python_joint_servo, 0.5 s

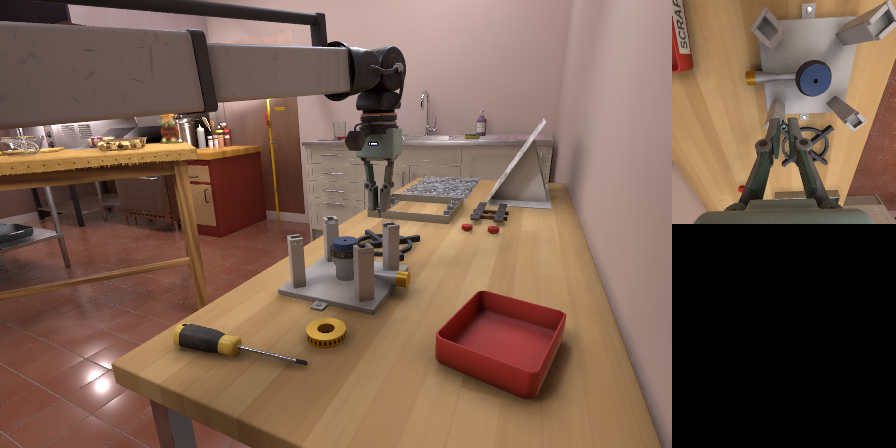R joints 19 93 205 203 0 -94 -17, 869 -279 152, 0 0 -100, 3 100 0, 9. Torso joints 638. Base. Camera 239 -508 311, 85 44 -28, 44 -90 -4
arm.servo_j([0.329, 1.630, 0.205, 0.203, 0.002, -1.635, -0.302])
arm.gripper.move(0.009)
torso.move(0.638)
base.move(0.000, 0.000, 0.000)

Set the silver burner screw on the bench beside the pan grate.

arm.servo_j([0.397, 1.556, 0.260, 0.258, 0.000, -1.557, -0.377])
arm.gripper.move(0.000)
